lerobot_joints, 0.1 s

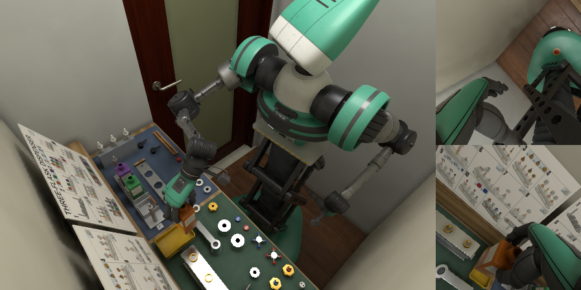R joints 64 23 -59 100 34 -93 57, 525 -19 1095, 0 0 -100, 100 4 0, 45, tips 15 15 124, 24 75 126, 6 75 125, -10 42 56, -22 41 51. L joints -57 16 9 135 -149 103 -89, 26 209 834, -37 -74 -56, 25 -66 71, 96, tips 15 12 123, 21 -106 124, 4 -106 125, -13 -107 122, -28 -104 102. Torso joints 368. Base. Camera 716 332 1846, -45 -47 -76, -72 70 0
{"right_j1.pos": 64.1, "right_j2.pos": 22.6, "right_j3.pos": -59.3, "right_j4.pos": 100.4, "right_j5.pos": 34.1, "right_j6.pos": -93.0, "right_j7.pos": 56.6, "right_grip.pos": 46, "right_thumb_x.pos": 15.1, "right_thumb_y.pos": 15.3, "right_thumb_z.pos": 124.4, "right_index_x.pos": 24.3, "right_index_y.pos": 74.7, "right_index_z.pos": 125.5, "right_middle_x.pos": 6.1, "right_middle_y.pos": 75.0, "right_middle_z.pos": 125.0, "right_ring_x.pos": -9.9, "right_ring_y.pos": 42.5, "right_ring_z.pos": 56.0, "right_little_x.pos": -21.7, "right_little_y.pos": 41.3, "right_little_z.pos": 51.1, "left_j1.pos": -56.8, "left_j2.pos": 16.4, "left_j3.pos": 9.3, "left_j4.pos": 135.5, "left_j5.pos": -148.9, "left_j6.pos": 103.1, "left_j7.pos": -88.7, "left_grip.pos": 100, "left_thumb_x.pos": 15.1, "left_thumb_y.pos": 12.0, "left_thumb_z.pos": 123.1, "left_index_x.pos": 21.1, "left_index_y.pos": -105.7, "left_index_z.pos": 124.2, "left_middle_x.pos": 4.0, "left_middle_y.pos": -106.2, "left_middle_z.pos": 125.3, "left_ring_x.pos": -12.6, "left_ring_y.pos": -106.9, "left_ring_z.pos": 121.5, "left_little_x.pos": -28.2, "left_little_y.pos": -104.4, "left_little_z.pos": 102.2, "t1.pos": 368.3, "forward.pos": 0.0, "left.pos": 0.0, "turn_left.pos": 0.0}

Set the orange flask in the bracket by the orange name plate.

{"right_j1.pos": 64.3, "right_j2.pos": 29.6, "right_j3.pos": -56.5, "right_j4.pos": 102.5, "right_j5.pos": 38.2, "right_j6.pos": -92.0, "right_j7.pos": 54.1, "right_grip.pos": 31, "right_thumb_x.pos": 17.0, "right_thumb_y.pos": 37.5, "right_thumb_z.pos": 120.2, "right_index_x.pos": 23.0, "right_index_y.pos": 62.4, "right_index_z.pos": 123.4, "right_middle_x.pos": 6.3, "right_middle_y.pos": 64.8, "right_middle_z.pos": 122.7, "right_ring_x.pos": -10.0, "right_ring_y.pos": 42.7, "right_ring_z.pos": 55.6, "right_little_x.pos": -20.9, "right_little_y.pos": 40.4, "right_little_z.pos": 51.9, "left_j1.pos": -56.9, "left_j2.pos": 16.4, "left_j3.pos": 9.3, "left_j4.pos": 135.6, "left_j5.pos": -149.0, "left_j6.pos": 103.1, "left_j7.pos": -88.7, "left_grip.pos": 100, "left_thumb_x.pos": 15.0, "left_thumb_y.pos": 12.0, "left_thumb_z.pos": 123.1, "left_index_x.pos": 21.1, "left_index_y.pos": -105.6, "left_index_z.pos": 124.2, "left_middle_x.pos": 4.0, "left_middle_y.pos": -106.2, "left_middle_z.pos": 125.3, "left_ring_x.pos": -12.6, "left_ring_y.pos": -106.9, "left_ring_z.pos": 121.5, "left_little_x.pos": -28.2, "left_little_y.pos": -104.4, "left_little_z.pos": 102.2, "t1.pos": 368.0, "forward.pos": -0.1, "left.pos": 0.0, "turn_left.pos": 0.0}
